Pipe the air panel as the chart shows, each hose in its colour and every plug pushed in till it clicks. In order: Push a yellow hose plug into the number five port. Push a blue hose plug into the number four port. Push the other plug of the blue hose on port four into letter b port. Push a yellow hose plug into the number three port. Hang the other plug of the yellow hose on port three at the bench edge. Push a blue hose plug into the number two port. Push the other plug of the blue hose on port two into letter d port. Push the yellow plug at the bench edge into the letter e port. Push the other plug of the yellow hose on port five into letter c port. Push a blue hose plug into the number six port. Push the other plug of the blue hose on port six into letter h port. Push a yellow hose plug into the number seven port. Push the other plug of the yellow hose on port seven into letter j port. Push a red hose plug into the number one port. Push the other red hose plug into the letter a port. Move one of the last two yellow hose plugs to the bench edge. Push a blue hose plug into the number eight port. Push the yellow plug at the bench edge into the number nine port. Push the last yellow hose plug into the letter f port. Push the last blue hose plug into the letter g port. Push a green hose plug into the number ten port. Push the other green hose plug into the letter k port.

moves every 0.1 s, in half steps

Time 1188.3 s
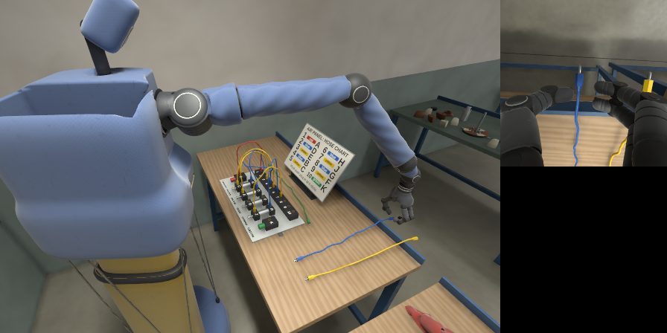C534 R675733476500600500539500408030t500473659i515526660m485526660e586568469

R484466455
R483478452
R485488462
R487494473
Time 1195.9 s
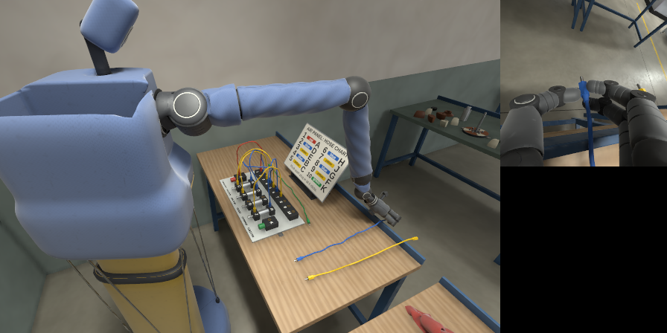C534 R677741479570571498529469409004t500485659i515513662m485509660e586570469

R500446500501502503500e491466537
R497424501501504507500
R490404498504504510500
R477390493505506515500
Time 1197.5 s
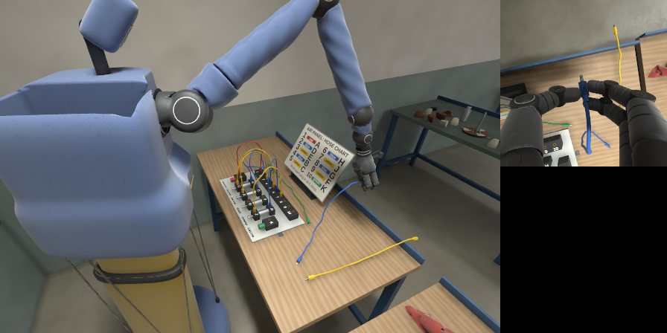C534 R628681476526597498513495401005t500484659i515513662m485510660e554499494

R387478508502516531500e482472491
R387486512502516531500e489478489
R386498516501516530500
R387510523501516530500
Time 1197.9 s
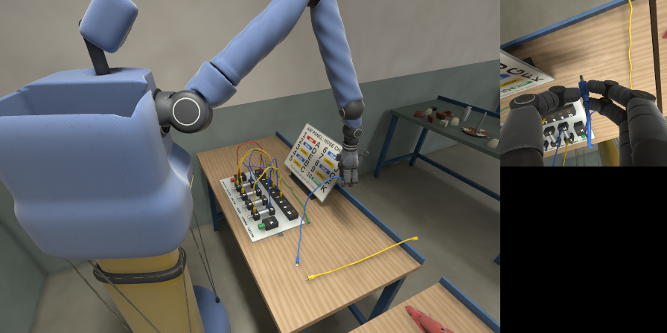C534 R602678478504600498501498400005t500484659i515513662m485510660e549491493

R391524529501516530500
R396536538499516530500e528532494
R401546542497516529500e537544500
R405552548498514527500e542552498
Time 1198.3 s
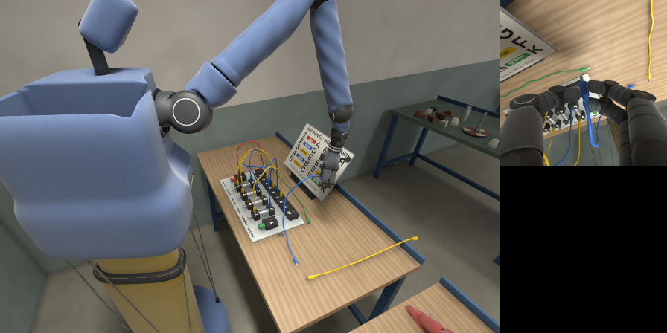C534 R580685486484599497490496401005t500484659i515513662m485510660e552495492

R408556551498514527500e548560494
R412558551498514525500e550568494
R416560552497512523500
R415564554497510523500
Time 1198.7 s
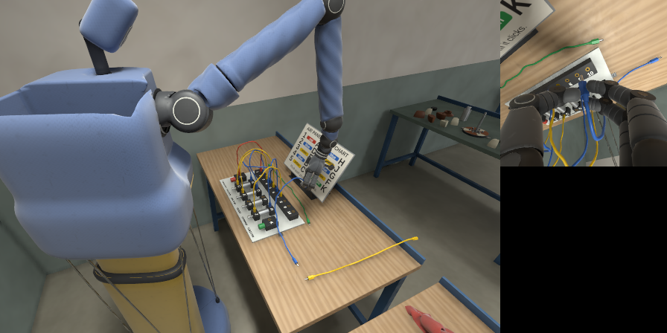C534 R562697497467594498482491402005t500484659i515513662m485510660e560506492

R420570554496510520500
R425576552497510518500
R436576545498508516500e552606489
R452572532499506513500e545600490
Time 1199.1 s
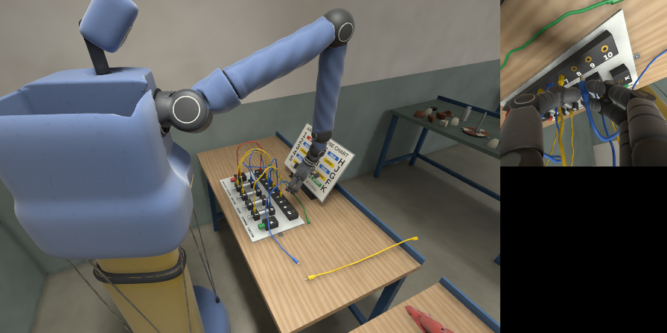C534 R546713508454589497477485404005t500484659i515513662m485510660e570525490

R468560520500506506500
R481544510
R490526503
R496510498500500500500
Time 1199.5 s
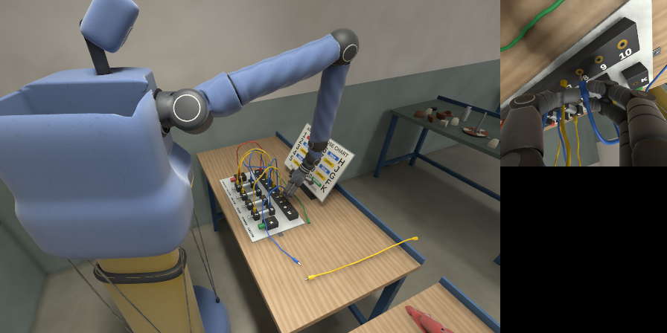C534 R542724511451587498475484404005t500484659i515513662m485510660e576537488

R498500499
hold
hold
hold
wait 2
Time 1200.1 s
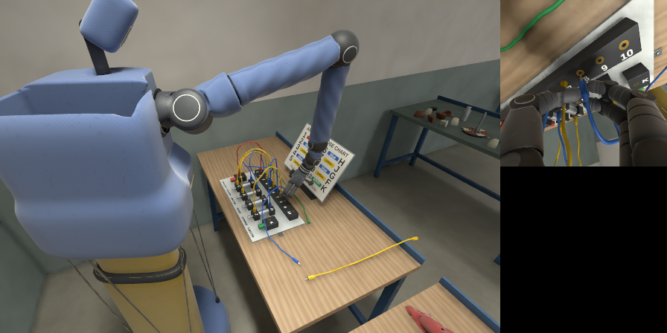C534 R542724511451587498475484404005t500484659i515513662m485510660e576538488

R499498497
hold
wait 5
R498504499497500518500
R499510502493500534500
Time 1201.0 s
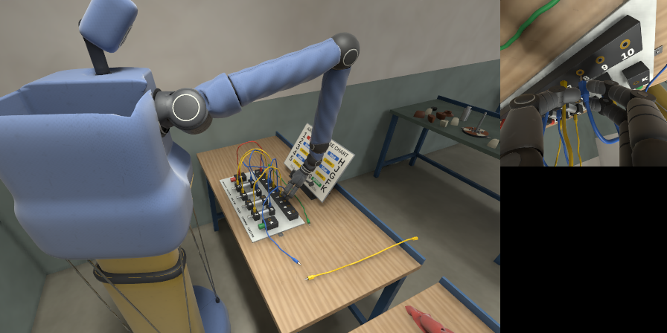C534 R542725511444583496477480405005t500484659i515513662m485510660e577540487

R502510501493500527500
R500502500
hold
hold
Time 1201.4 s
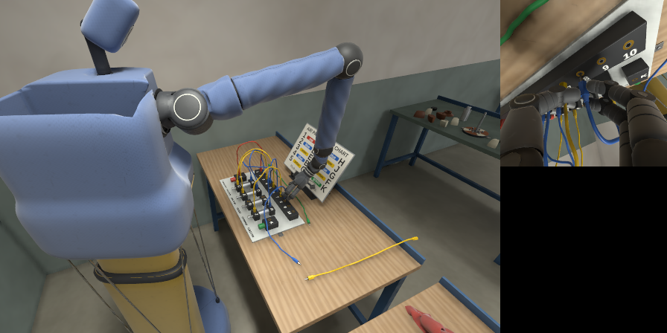C534 R542726512437578495479476405005t500484659i515513662m485510660e579547485

hold
hold
hold
hold
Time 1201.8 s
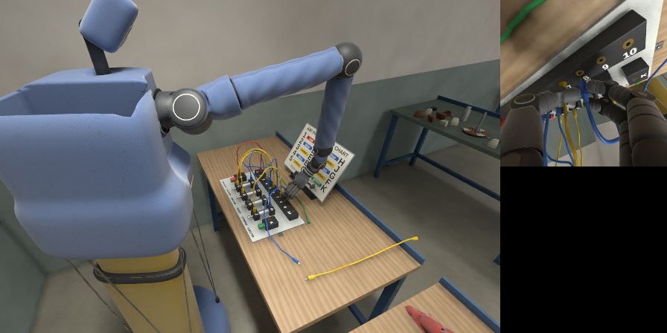C534 R542726512437578495479476405005t500484659i515513662m485510660e579547485

hold
hold
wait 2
R501500498501500503500
R502504496500500504500
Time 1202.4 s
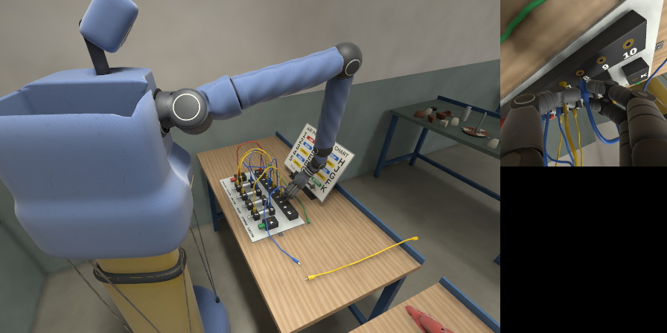C534 R542726512437578495479476405005t500484659i515513662m485510660e580547484

R500506496
R494506498
R492504499
R492504499
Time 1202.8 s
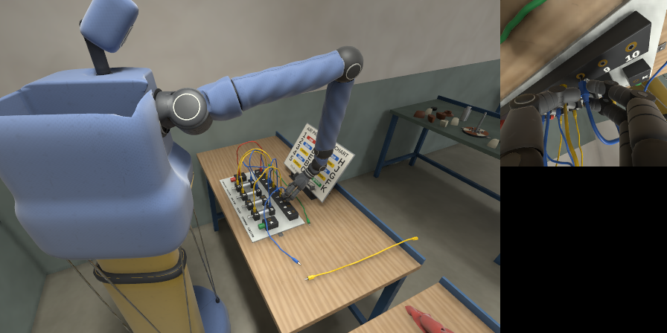C534 R542728512436576495479476405005t500484659i515513662m485510660e580550483

R496502498
R499502497
hold
hold
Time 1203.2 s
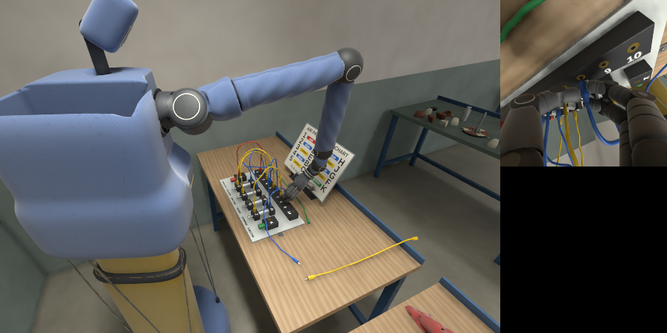C534 R542729512436577495479476405005t500484659i515513662m485510660e581551483

hold
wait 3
R497498497t500504498i500495498m500498499
Rt500508495i500492496m500495497
Rt500512493i500489494m500492495
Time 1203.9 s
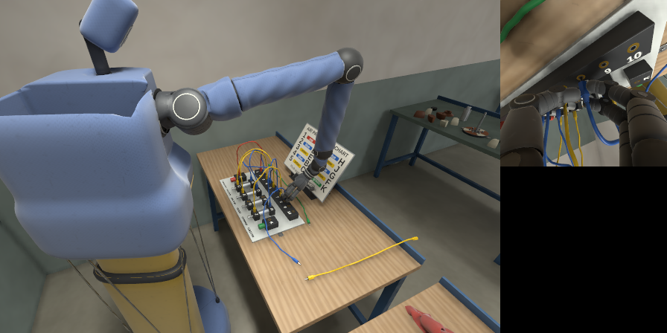C534 R541729512436577495479476405004t500484659i515513662m485509659e581551483

R496498498i500488494
R496502498m500494497
R495506496
R495508496
